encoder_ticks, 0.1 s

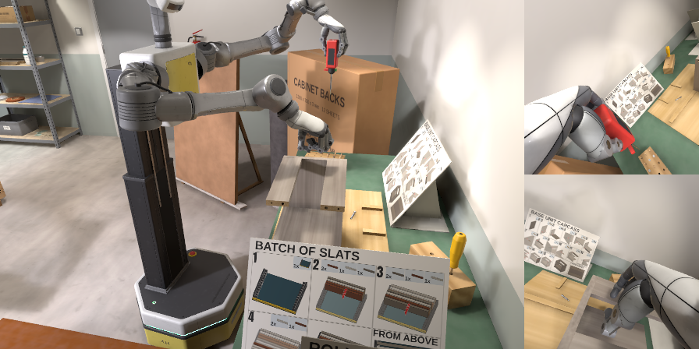R joints 69 73 -68 113 61 -54 71, 704 -264 1061, 4 23 -97, 100 -1 3, 11, tips 16 31 122, 18 69 124, 7 47 80, -10 43 71. L joints 71 69 -33 111 78 -92 45, 652 288 1256, -1 -4 -100, -98 18 0, 35, tips 14 -25 134, 20 -77 135, 4 -76 135, -13 -64 130. Torso joints 859. Base. Camera 902 -1278 1509, -30 84 -45, 94 33 -3
2837,2881,1269,3332,2738,1433,2853,11,16,31,122,18,69,124,7,47,80,-10,43,71,2861,2830,1677,3309,2941,1000,2555,35,14,-25,134,20,-77,135,4,-76,135,-13,-64,130,859,0,0,2048

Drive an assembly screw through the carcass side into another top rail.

2835,2882,1269,3331,2739,1436,2850,3,16,35,121,19,64,122,6,47,80,-10,44,70,2865,2827,1675,3308,2940,998,2557,20,14,-75,110,21,-43,122,5,-56,127,-12,-68,131,859,-8,43,2031
